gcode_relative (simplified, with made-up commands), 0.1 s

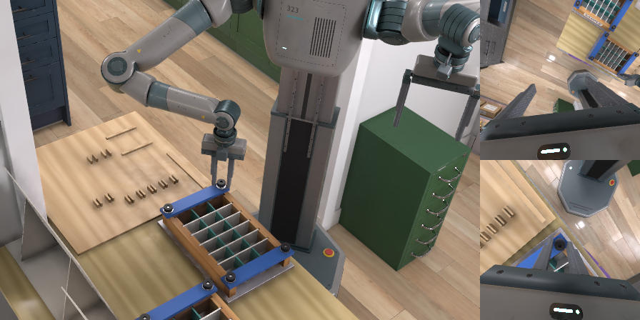R 386 -165 953, 0 0 -100, -13 99 0, 35. L 576 359 1454, 0 0 -100, 0 -100 0, 128. Base. Camera 1837 225 2320, -74 -17 -65, -28 96 7

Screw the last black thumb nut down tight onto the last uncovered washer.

T1 G91 G1 X-0.5 Y-0.6 Z-0.8 A-0.2 B-0.2 C-12.8 S17.1
